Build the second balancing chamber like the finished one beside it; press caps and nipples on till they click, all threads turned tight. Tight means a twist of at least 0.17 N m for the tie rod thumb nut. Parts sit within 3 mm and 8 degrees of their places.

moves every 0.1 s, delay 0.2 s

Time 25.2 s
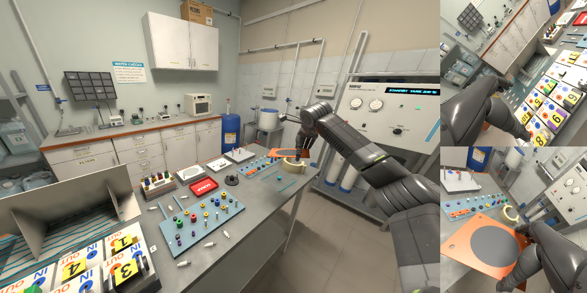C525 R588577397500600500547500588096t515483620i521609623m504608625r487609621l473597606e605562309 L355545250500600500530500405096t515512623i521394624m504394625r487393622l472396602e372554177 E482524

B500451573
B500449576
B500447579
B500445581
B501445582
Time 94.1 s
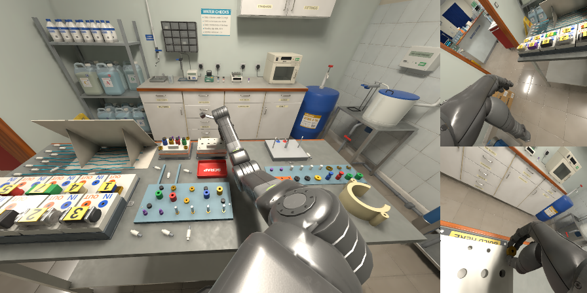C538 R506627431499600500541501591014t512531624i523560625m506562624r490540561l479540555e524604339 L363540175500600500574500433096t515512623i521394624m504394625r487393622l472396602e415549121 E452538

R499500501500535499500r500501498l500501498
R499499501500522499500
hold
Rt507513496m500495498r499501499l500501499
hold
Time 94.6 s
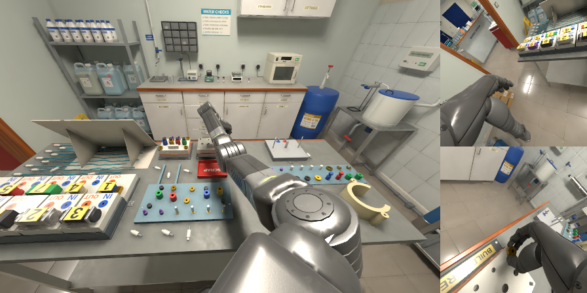C538 R506627431500600500590500544014t512532624i524560625m506562625r490541558l479541552e510587345 L363540175500600500574500433096t515512623i521394624m504394625r487393622l472396602e415549121 E452538

Rt506512497
R499500502500491500500t503506499i499497499m500498499
R499500502500477500500t499500500i500499500m500501500r501500500l500499500
R500500501500466500500t499499500i500501500
R500500501500459500500t500499500i500502500m500501500
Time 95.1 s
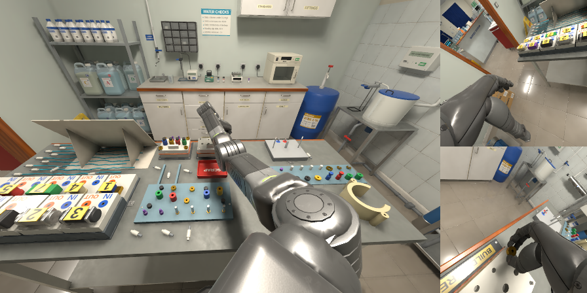C538 R506627431500600500588500547015t513532624i523561625m506562625r490541557l478542551e510588345 L363540175500600500574500433096t515512623i521394624m504394625r487393622l472396602e415549121 E452538

R500500501499451500500t500498500i500503500m500502500
R501500500500445500500t500498500
R502500500500442500500i500502500m500502500
R501500500500441500500m500500499
R501500501500442501500m500499500
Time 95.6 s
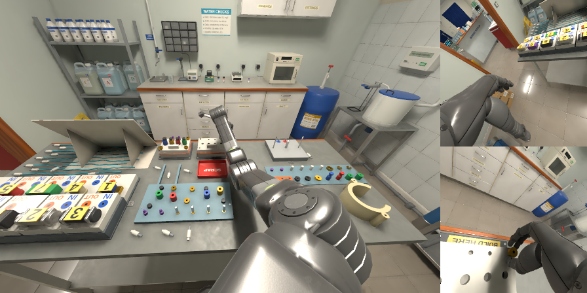C538 R506627431500600500529500596021t513528625i524564625m506565625r491541557l478541551e525605338 L363540175500600500574500433096t515512623i521394624m504394625r487393622l472396602e415549121 E452538

R501500501500444501500t502502500i500497501m501496501r499499509l501498508
R501500501499444501500
R500499501500465501500t502503500i500501500m500501500
R500500501500507501500t501507498i500500499m500500499r500500502
R499501500499540500500t500513496i499498498m500498498r500500497l500501498
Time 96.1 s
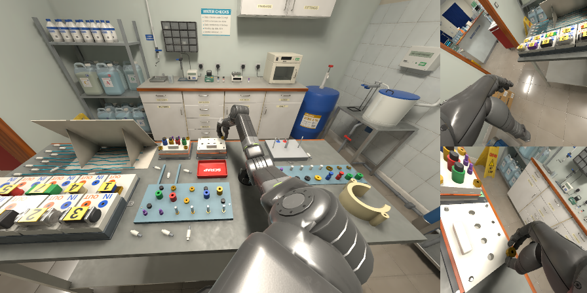C538 R506627431501600500432501574020t515528625i524563626m507563626r490540564l479539557e538599343 L363540175500600500574500433096t515512623i521394624m504394625r487393622l472396602e414549121 E452538

R499500499499554500500t501516495i499495498m500495498l501500497
R498500500500559500500l501501497
R498499501500559500500i500494499r500500497l501501498
R498499502500559500500l500500498
R498499502500559500500m500496499r500500497l500500498
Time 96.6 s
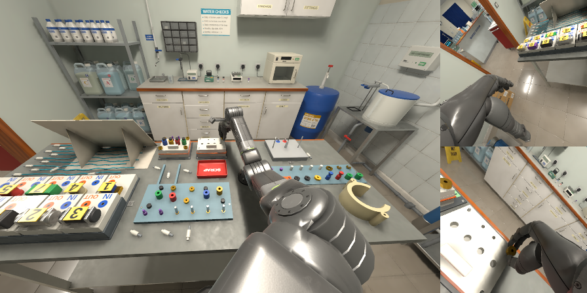C538 R506627431500600499482501598015t513532623i523563625m506562624r490540563l479539556e535606339 L363539175500600500574500433096t515512623i521394624m504394625r487393622l472396602e414549121 E452538

R499499502500556499500t505513497r500501497l500500498
R499499502500549499500
R499499502500542499500r500501497l500501498
R499499501500530499500t504509498i499497499m500498499r500500499
R499499501500502499500t501502500i500499500m500499500r500500501l500500501
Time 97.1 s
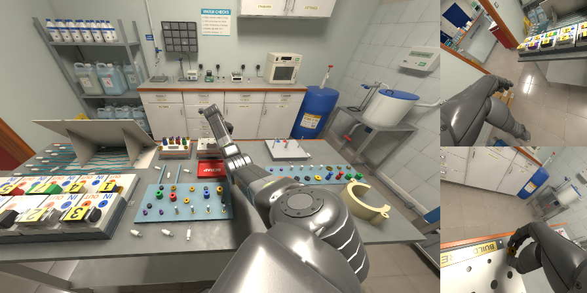C538 R507627431499600499572501569015t512532624i524561625m507561624r490541559l479540553e516597342 L363540175500600500574500433096t515512623i521394624m504394625r487393622l472396602e415549121 E452538

R499499502500477499500t500499500i500501500m500500499
R500499502501464500500t500498500i500501500m500501500r500500501
R500500501500454500500t500498500i500502500m500502500
R500500501500446500500i500502500
R500500500500442500500
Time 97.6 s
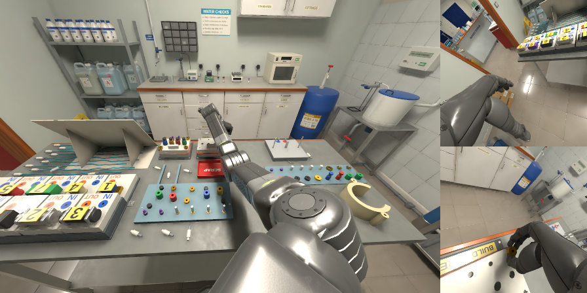C538 R506627431500600500569500573018t512530624i524562625m506563624r490541559l478540554e517599342 L363540175500600500574500433096t515512623i521394624m504394625r487393622l472396602e415549121 E452538

R501499500500443500500t500499500
R502500501500443501500t500500499
R502500501499443501500t502504500i500497500m500498501r500499507l501499506
R501500501499443501500t503505499i499499500m500499500
R500499501500452501500t502510498i499497499m500497499r500500504l500500503
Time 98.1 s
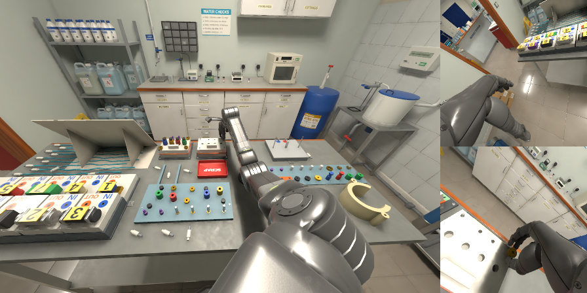C538 R506627431501600500475500597022t513528624i524564625m506565625r490541559l478540554e535606339 L363540175500600500574500433096t515512623i521394624m504394625r487393622l472396602e415549121 E452538

R500499501500489501500t501515496i499496499m500496498r500500497l500500498
R500500501500529500500t500515496i499496499m500496498r500500497l501500497
R499500501500552500500t500515496i499496499r500500497l501501497
R499500501500558501500i499495498m500497499r500500497l501501498e480521487
R499500502500559501500t502514496l500500498
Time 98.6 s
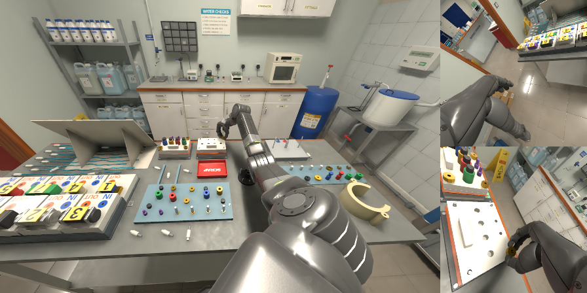C538 R506627431501600500438501579016t516531624i523562625m506561624r490540562l479539557e539601342 L363540175500600500574500433096t515512623i521394624m504394625r487393622l472396602e414549121 E452538

R499500502500559500500r500500497l500500498
R499500502500560499500r500501497l500500498
R499500502500559499500t503514496l500501498
R499499501500552499500
R500499501500545499500t504514496r499501499l500501499
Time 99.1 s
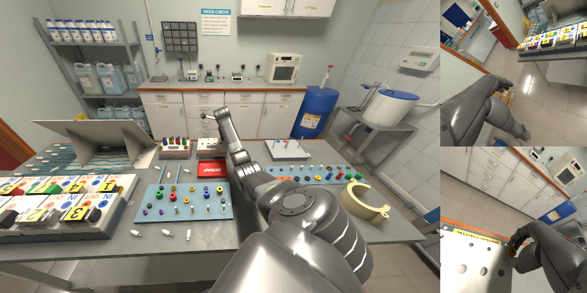C538 R506627431499600500535500594015t514531624i523561624m507562624r490540558l479540553e525605339 L363540175500600500574500433096t515512623i521394624m504394625r487393622l472396602e415549121 E452538

R500500502500538499500t504511497i500496499
R500499501500514499500t502505499i500498500m500498500r500501500
R500499501500486500500t500499500i500501500m500501500r501499500l500499500
R500500501500468500500
R500500501500458500500t500498500i500502500m500502500
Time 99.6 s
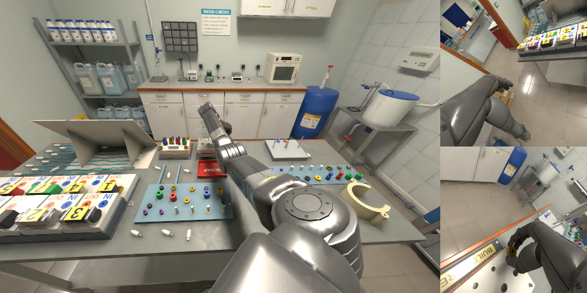C538 R507627431500600500586500551016t514532624i524562625m507563625r490542557l478541552e511590345 L363540175500600500574500433096t515512623i521394624m504394625r487393622l472396602e415549121 E452538

R500500501500449500500
R501500500500443500500t500499500i500501500e542522492
R501499500500443500500i500499500
R502499500500442500500
R501500501500443501500i500501501m500500501r499500505l501499504
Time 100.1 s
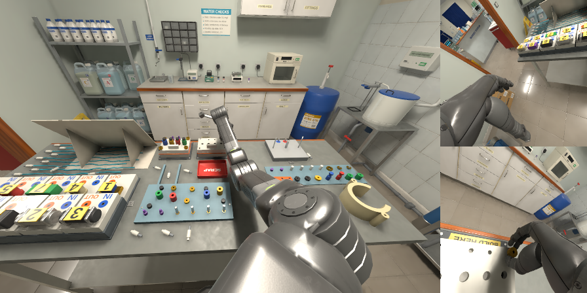C538 R506627431500600500525500597020t515529624i523564625m506565625r491540557l478540552e526606338 L363540175500600500574500433096t515512623i521394624m504394625r487393622l472396602e415549121 E452538

R501500501500443501500t500501500m500501501r499500509l501499508
R500500501500444501500t501506499i500499500m500499500r499500507l501499506
R501500501500472501500t501512497i500496499m500496498r500501501l500500501
R500500501500515501500t501516495i499494498m500494497r500500497l500500497
R499500500499545500500t500515496r500500497l501500497
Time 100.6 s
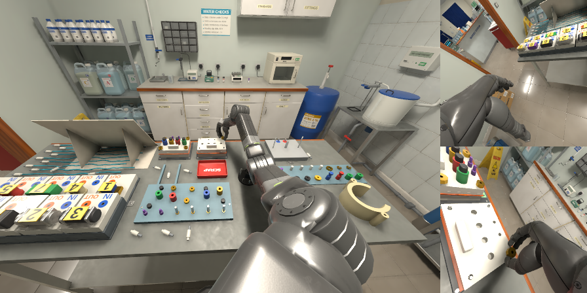C538 R506627431501600500430500571022t515528625i523564625m506565625r490540564l479539558e539598343 L363540175500600500574500433096t515512623i521394624m504394625r487393622l472396602e414549121 E452538

R499500501499556500500i499496499m500497499r500500497l501501498e484523486
R498500501500559500500r500500497l501501498
R498500502500560500500t503513496i499495498l500500498
R499500502500560500500m499496499r500501497l500500498
R499500502500559499500l500500498
